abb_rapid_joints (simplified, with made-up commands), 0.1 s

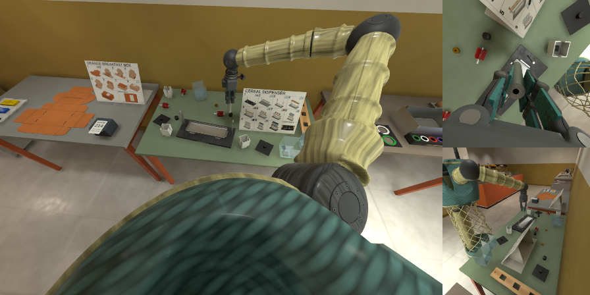R joints 121 67 42 104 -84 -69 -33, 682 -496 1040, 1 -1 -100, -89 45 -1, 21. Torso joints 800. Base. Head -34 57. Camera 108 -40 1635, 45 -30 -84, -56 -83 0
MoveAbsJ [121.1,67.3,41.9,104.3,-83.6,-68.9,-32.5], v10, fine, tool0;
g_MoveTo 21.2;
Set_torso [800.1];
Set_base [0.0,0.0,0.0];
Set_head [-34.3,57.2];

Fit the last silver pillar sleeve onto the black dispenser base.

MoveAbsJ [124.1,71.1,40.2,109.4,-85.6,-70.6,-31.0], v300, fine, tool0;
g_MoveTo 14.4;
Set_head [-34.2,57.2];
